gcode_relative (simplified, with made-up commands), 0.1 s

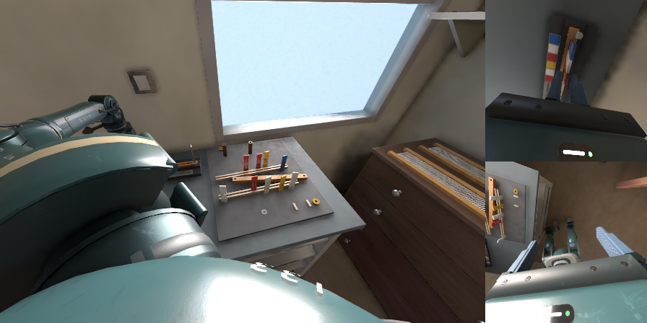R 390 -145 473, 0 0 -100, 0 -100 0, 110. L 106 744 125, -1 0 -100, 52 86 0, 16. Base. Head 47 42. Camera 86 61 550, 51 54 -67, 73 -68 0

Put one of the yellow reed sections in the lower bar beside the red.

T2 G91 G1 X8.0 Y-5.9 Z9.6 A0.0 B-0.1 C0.2 S16.3
